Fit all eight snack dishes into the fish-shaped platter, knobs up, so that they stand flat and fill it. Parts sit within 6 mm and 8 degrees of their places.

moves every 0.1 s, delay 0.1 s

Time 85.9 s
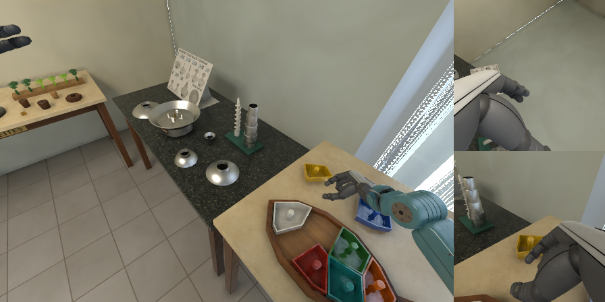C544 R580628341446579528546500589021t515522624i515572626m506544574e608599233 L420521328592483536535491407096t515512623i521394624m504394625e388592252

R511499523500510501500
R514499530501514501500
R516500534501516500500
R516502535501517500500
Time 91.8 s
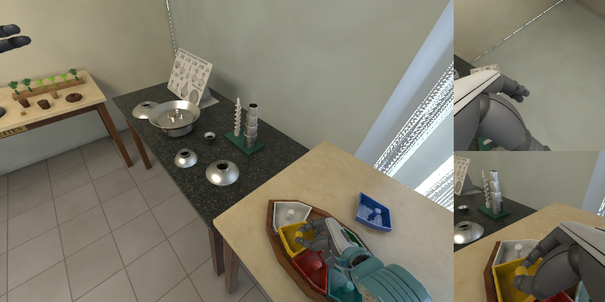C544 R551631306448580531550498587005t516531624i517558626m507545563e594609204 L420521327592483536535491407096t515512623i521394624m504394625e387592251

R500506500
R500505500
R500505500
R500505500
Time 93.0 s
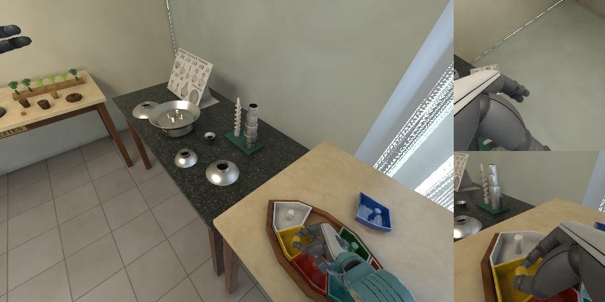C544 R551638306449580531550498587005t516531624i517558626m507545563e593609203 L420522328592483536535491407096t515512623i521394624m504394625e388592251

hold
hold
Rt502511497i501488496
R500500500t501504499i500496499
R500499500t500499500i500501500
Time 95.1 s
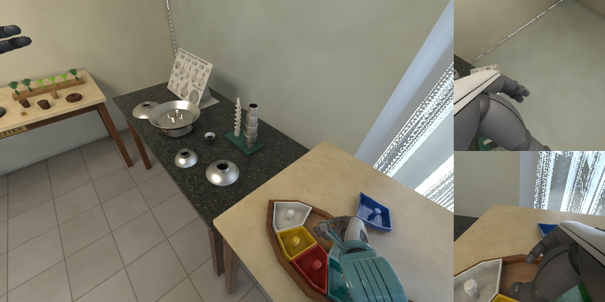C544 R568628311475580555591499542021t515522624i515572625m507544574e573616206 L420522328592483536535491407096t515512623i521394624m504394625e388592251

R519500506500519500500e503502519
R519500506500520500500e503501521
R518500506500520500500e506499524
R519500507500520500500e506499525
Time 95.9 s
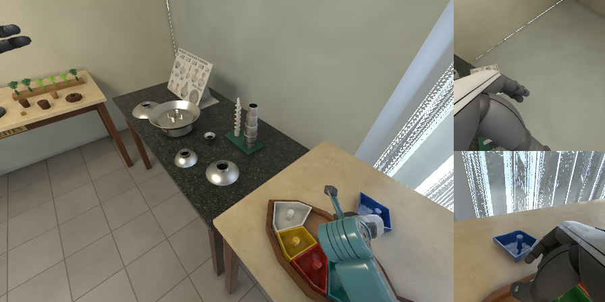C544 R585627317509579560599499486021t515522624i515572625m507544574e576615225 L420521328592483536535491407096t515512623i521394624m504394625e387592251

R519500507500519500500
R519500507500519500500
R519500507500520500500
R519500508500520500500
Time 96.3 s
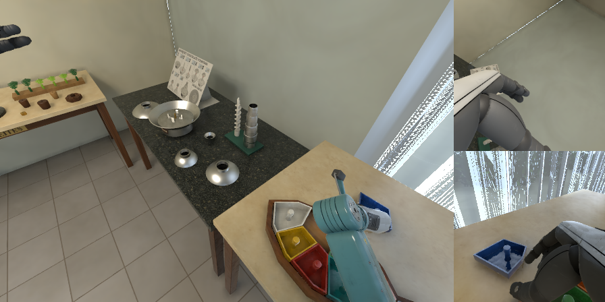C544 R594627320526579555591499459021t515522624i515572625m507544574e571614235 L420521328592483536535491407096t515512623i521394624m504394625e388592251

R518500508500519500500
R518501508500519500500e497490528
R518502507500520500500e498488528
R518503507500520500500
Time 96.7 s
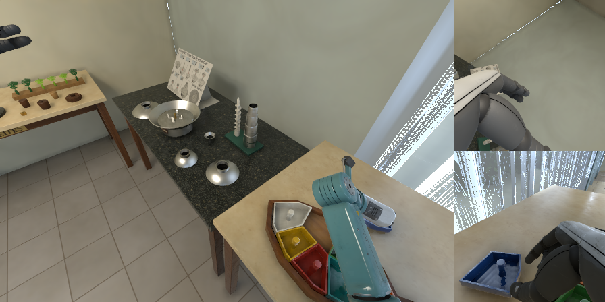C544 R602628323540579546575500434021t515522624i515572625m507544574e568611247 L420521328592483536535491407096t515512623i521394624m504394625e388592251

R516505507500519500500
R515507506500518500500
R513508506501516500500
R509510505501511500500
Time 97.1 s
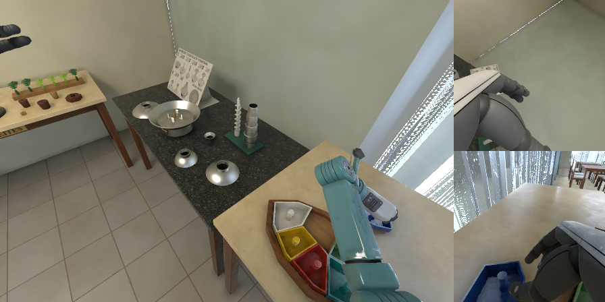C544 R609630325551579533554500416021t515522624i515572625m507544574e566605259 L420521328592483536535491407096t515512623i521394624m504394625e387592251

R506511503500506500500e504492509
R503507501e505496504
R501503500500501500500e503499501
hold
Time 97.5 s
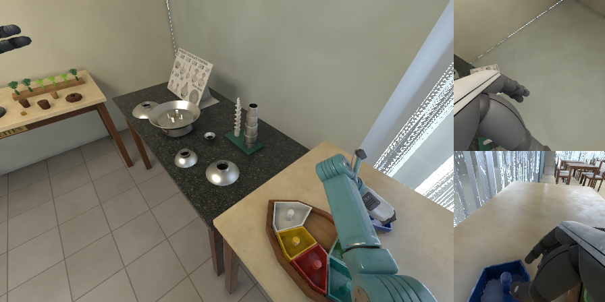C544 R612634326554579529547500412021t515522624i515572625m507544574e567601264 L420522328592483536535491407096t515512623i521394624m504394625e388592251

hold
R506505502t500503500i500497500
R511511505t500505500i500495500
R514515507
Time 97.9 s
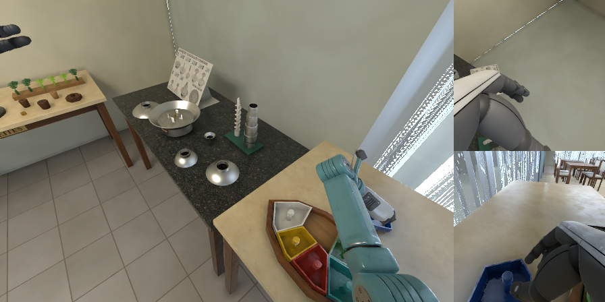C544 R612635326554579529547500412020t515522624i515572625m507544574e568601264 L420521328592483536535491407096t515512623i521394624m504394625e388592252

R514516507t500504500i500495500
R511512505t500504500i500495500
R506508503t500504500i500495500
Rt499504500i500495500
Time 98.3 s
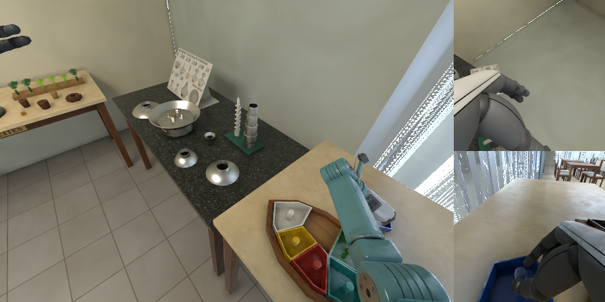C544 R618641329554579529547500412011t516528624i515565625m507544574e570597267 L420521328592483536535491407096t515512623i521394624m504394625e387592251

Rt499504500i500495500
R500500500t500504500i501495500
Rt500500499i500498500
Rt501505498i501494498
Rt501511497i502489496m500500497
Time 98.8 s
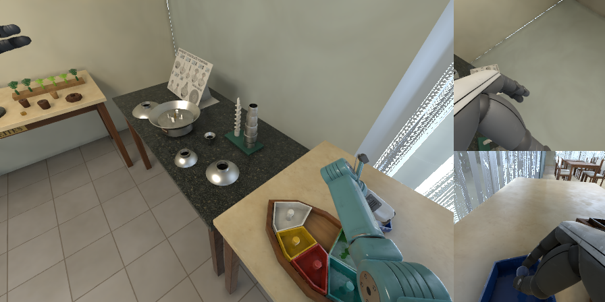C544 R619641329554579529547500412006t515531625i516561626m507544574e570597268 L420521328592483536535491407096t515512623i521394624m504394625e388592251

Rt501515496i502486495
Rm500500497
Rm500500497
Rm500500497
R500499500m500500497
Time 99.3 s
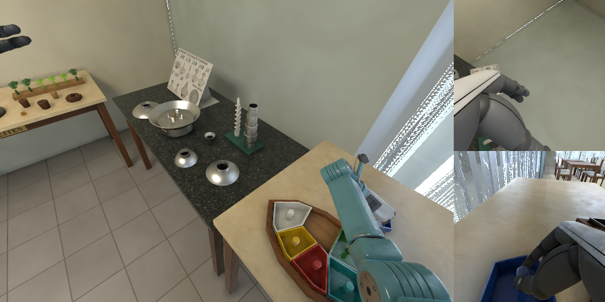C544 R619642329554579529547500412004t515532624i516559625m507544570e570597268 L420521328592483536535491407096t515512623i521394624m504394625e387592251

R500493500
R500486500500499500500m500500497
R498476499500495500500
R495469498500490500500
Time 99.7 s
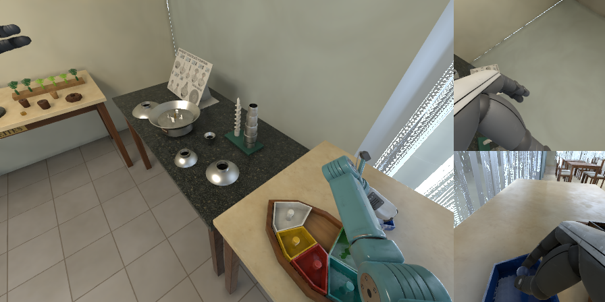C544 R618638329554579530548500412005t514532624i516559625m507544566e570597267 L420521327592483536535491407096t515512623i521394624m504394625e387592251

R492472497500485500500t503514496m500500497
R491480496500482500500
R491487496500481500500
R491490497500481500500
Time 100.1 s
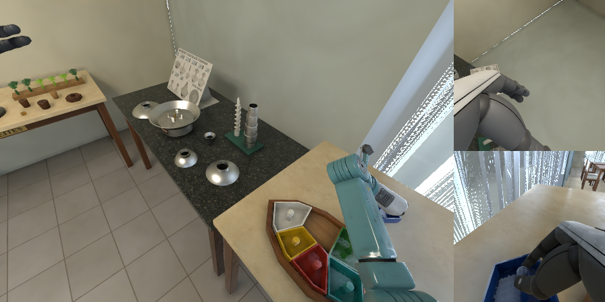C544 R615628328547579539564500423005t515532624i516559625m507544564e572604259 L420521328592483536535491407096t515512623i521394624m504394625e387592251

R492493497500481500500e512511475
R493495497501480500500
R493496497501481500500
R493496497500481500500
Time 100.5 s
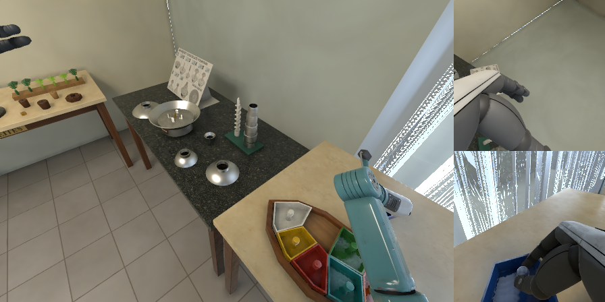C544 R611625327532579552585501448004t515532624i516559625m507544563e576609248 L420521328592483536535491407096t515512623i521394624m504394625e387592251

R492496498500481500500
R492497498500481500500
R492498497500481500500e517502477
R492498497501480500500
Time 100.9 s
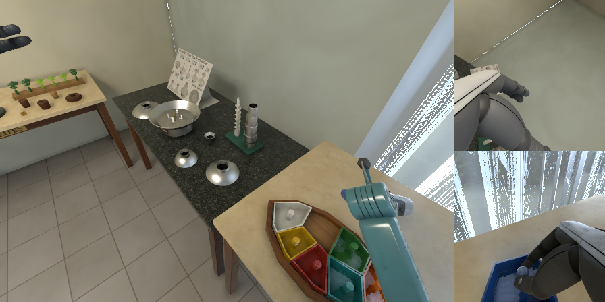C544 R607624327516579559596500473004t515532624i516559625m507544563e581611238 L420521328592483536535491407096t515512623i521394624m504394625e387592251

R492498498501480500500
R492499498500481500500
R491499497500481500500
R491499497500481500500
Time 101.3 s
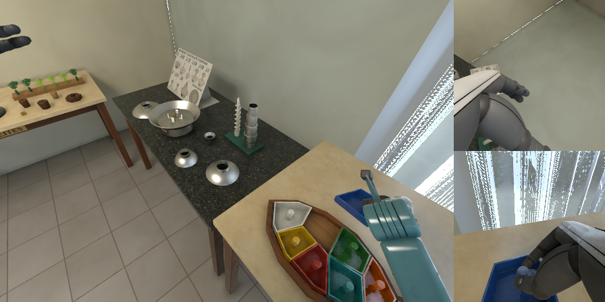C544 R603623326499579561600500501004t515532624i516559625m507544563e588611229 L420521328592483536535491407096t515512623i521394624m504394625e387592251

R491499498500481500500e521492482
R491500498500481500500
R491500498500481501500
R491499499501480501500
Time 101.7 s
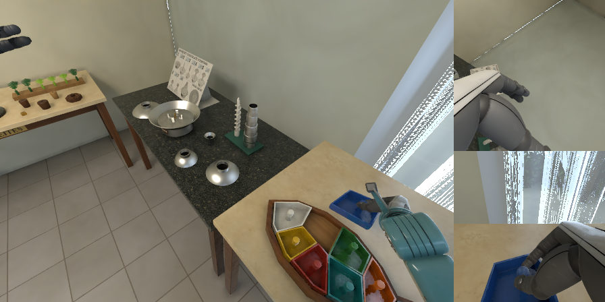C544 R599623325485579559597500526004t515532624i516559625m507544563e596609222 L420522328592483536535491407096t515512623i521394624m504394625e388592251

R491499499501480500500
R491499498500481500500
R491500498500481500500
R491500499500481500500e524481494
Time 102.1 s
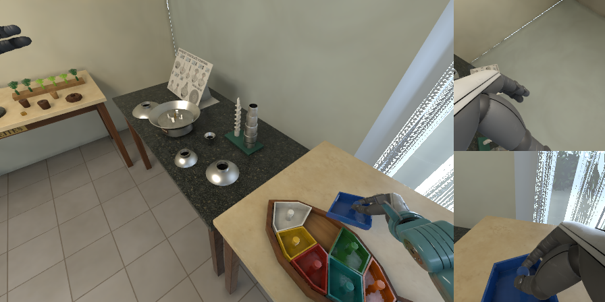C544 R593623324466579551584500555004t515532624i516559625m507544563e604604216 L420522328592483536535491407096t515512623i521394624m504394625e388592251

R491500499500481500500
R491499499500481500500
R490499499500480501500
R490500499500480501500t504514496m500501500
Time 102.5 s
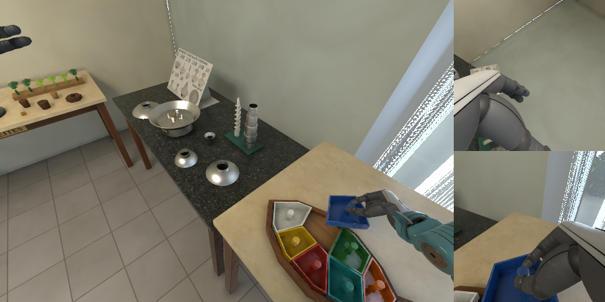C544 R589623323453579540565500576004t515532624i516559625m507544563e614596215 L420522328592483536535491407096t515512623i521394624m504394625e388592251

R491500499500481500500
R491500499500481500500
R491500500500481500500
R491500500500481500500
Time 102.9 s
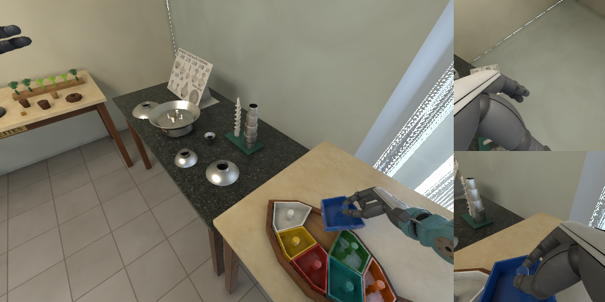C544 R585624322445579527544500590005t516532624i516559625m507545563e621587217 L420522328592483536535491407096t515512623i521394624m504394625e388592251

R491501500500481501500
R490501500500480501500
R490502500500480500500
R490502500500480500500
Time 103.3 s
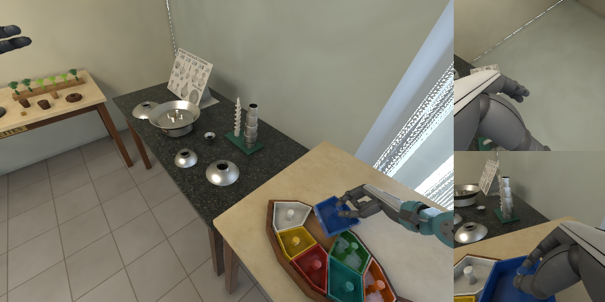C544 R580624322439579509514500599005t516532624i516559625m507545563e625582223 L420522328592483536535491407096t515512623i521394624m504394625e388592251

R490503499500481500500
R490503500500481500500
R491505500500482500500
R492506500500484500500
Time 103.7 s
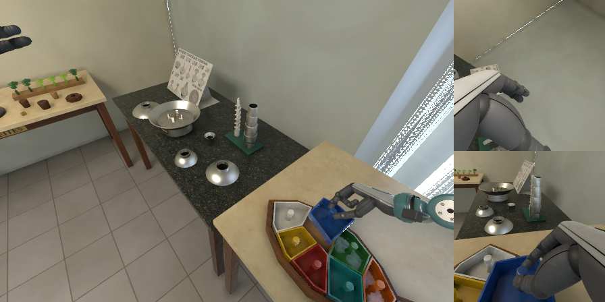C544 R577626321439579493489500599005t516532624i516559625m507545563e622584230 L420522328592483536535491407096t515512623i521394624m504394625e388592251

R495509499500489500500
R497510500500495500500
R499508500500498500500t501514496
hold
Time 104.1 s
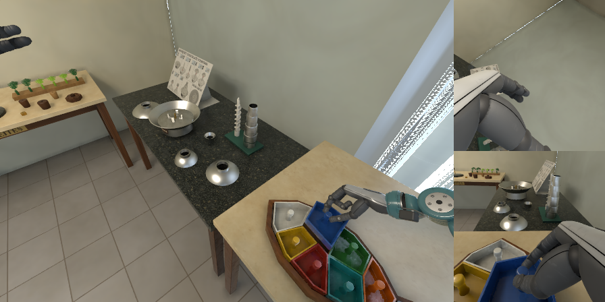C544 R574630321441579483473500596005t516532624i516559625m507545563e619586235 L420522328592483536535491407096t515512623i521394624m504394625e388592251

hold
hold
hold
R501500500500500501500
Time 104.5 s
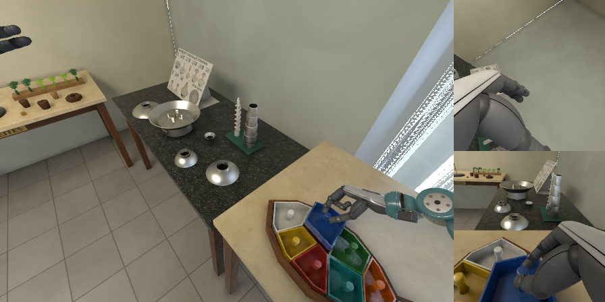C544 R574630321441579483472500596005t516532624i516559625m507545563e619587235 L420522328592483536535491407096t515512623i521394624m504394625e388592251

R501502500500499502500
R501503500499498502500
R501503500499499502500
R500504500
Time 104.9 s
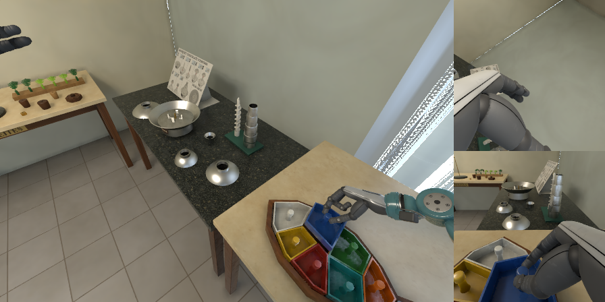C544 R575631321439577482471500596005t516532624i516559625m507545563e618587236 L420522328592483536535491407096t515512623i521394624m504394625e388592251

R500505500
R500505500
R500505500
R500505500
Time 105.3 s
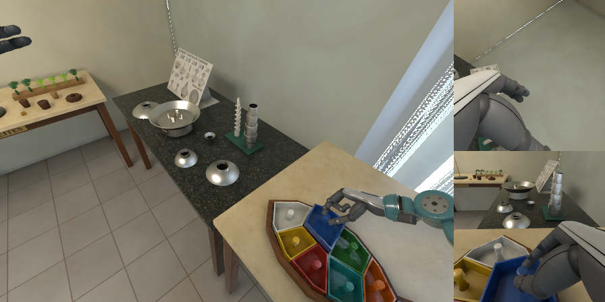C544 R575633321439577482471500596005t516532624i516559625m507545563e617588236 L420522328592483536535491407096t515512623i521394624m504394625e388592251

R500505500
R500505500
R500505500
R500505500
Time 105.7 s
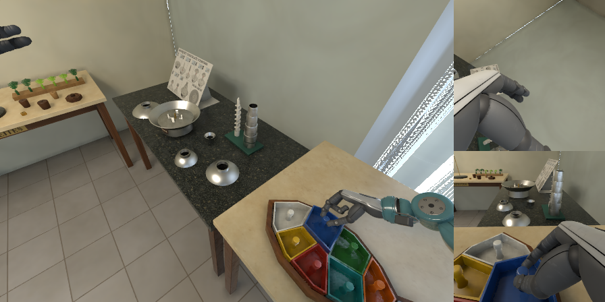C544 R575635321439577482471500596005t516532624i516559625m507545563e616589236 L420522328592483536535491407096t515512623i521394624m504394625e388592251

R500505500
R500505500
R500505500
R500505500
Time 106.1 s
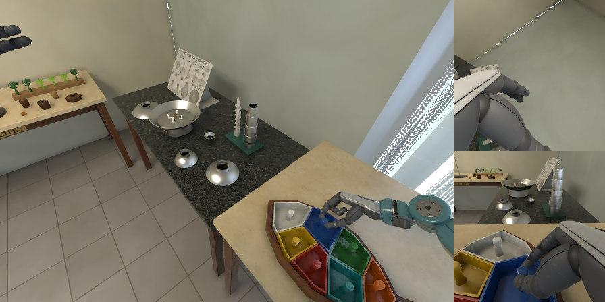C544 R575638321439577482471500596005t516532624i516559625m507545563e615590237 L420522328592483536535491407096t515512623i521394624m504394625e388592251

R500504500
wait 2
Rt500507498i501493498
R500500500t499500500i500499500
R500499500t500499500i500501500
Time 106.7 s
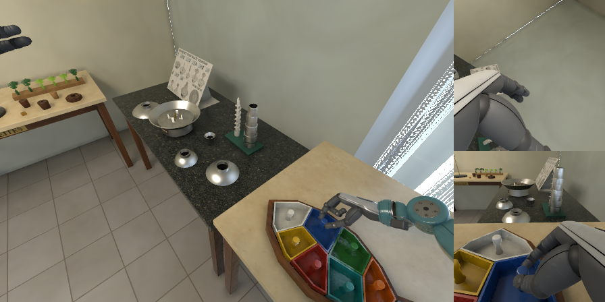C544 R575639321439577482471500596005t516532624i516560625m507545563e615591237 L420522328592483536535491407096t515512623i521394624m504394625e388592251

R500499500t500498500i500502500
R500497500t500498500i500502500
R500495500t500498500i499503500
R500492500t500493500i500508500m500498503
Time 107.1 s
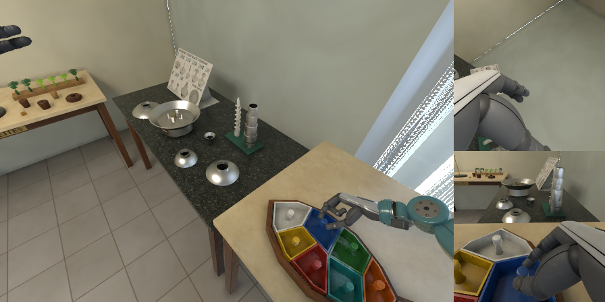C544 R574638321439577482471500596009t516530625i516562626m507545563e615591237 L420522328592483536535491407096t515512623i521394624m504394625e388592251

R501487500t500487500i500513500m500498505
R503478501t500483500i500517500m499499508
R507469502t500484500i500516500
R518466505m499501506
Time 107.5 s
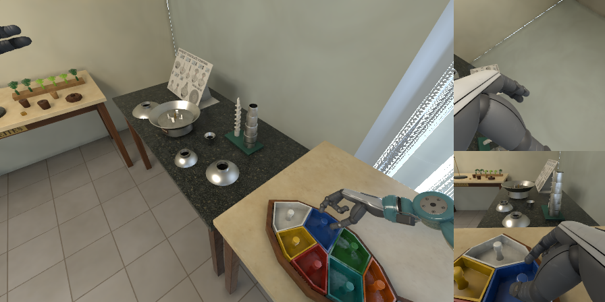C544 R575634321439577482471500596021t516521625i515572626m507543567e617588236 L420522328592483536535491407096t515512623i521394624m504394625e388592251

R527466508
R531471510i500502500
R528477509
R521484506
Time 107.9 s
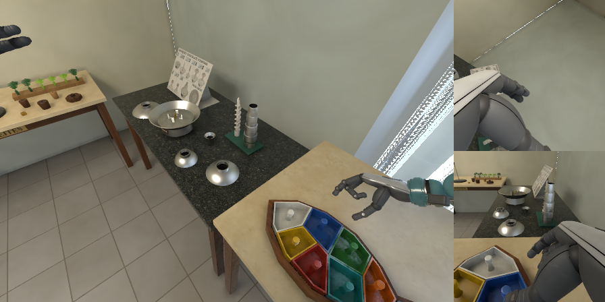C544 R585619324439577482471500596041t516508625i515585626m506544574e621582239 L420522328592483536535491407096t515512623i521394624m504394625e388592251

R514489504
hold
R502499501
hold
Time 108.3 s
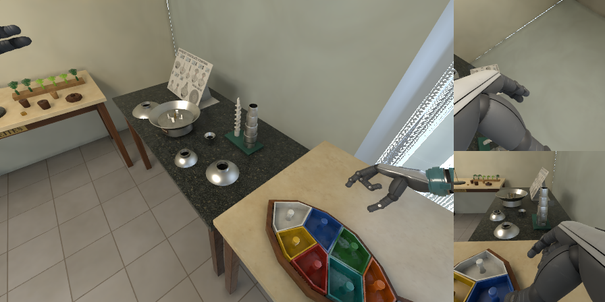C544 R591614326439577482471500596042t516508625i515585626m506544574e622580241 L420522328592483536535491407096t515512623i521394624m504394625e388592251

hold
hold
hold
hold
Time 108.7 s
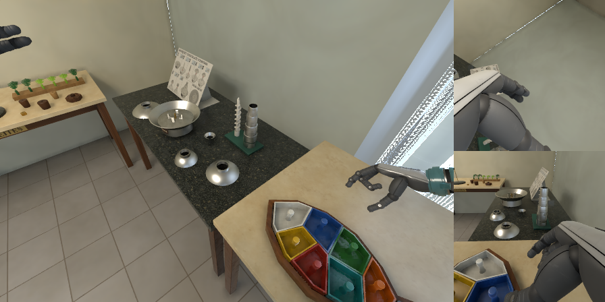C544 R591614326439577482471500596042t516508625i515585626m506544574e622580241 L420522328592483536535491407096t515512623i521394624m504394625e388592251

hold
hold
hold
hold
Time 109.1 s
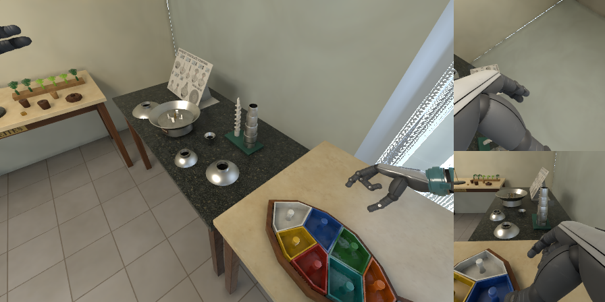C544 R591614326439577482471500596042t516508625i515585626m506544574e622580241 L420522328592483536535491407096t515512623i521394624m504394625e388592251

done
